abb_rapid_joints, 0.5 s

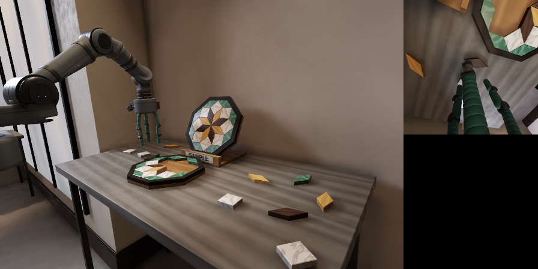R joints 12 -25 48 80 -16 61 22, 644 67 82, 0 0 -100, -43 -90 0, 71. Torso joints 768. Base. Camera 76 -834 317, 70 68 -21, 69 -72 -6
MoveAbsJ [11.7,-24.7,47.6,80.3,-16.4,60.7,22.1], vmax, fine, tool0;
g_MoveTo 71.4;
Set_torso [768.2];
Set_base [0.0,0.0,0.0];

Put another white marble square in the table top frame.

MoveAbsJ [9.3,-28.4,52.6,78.4,-15.2,56.7,44.7], vmax, fine, tool0;
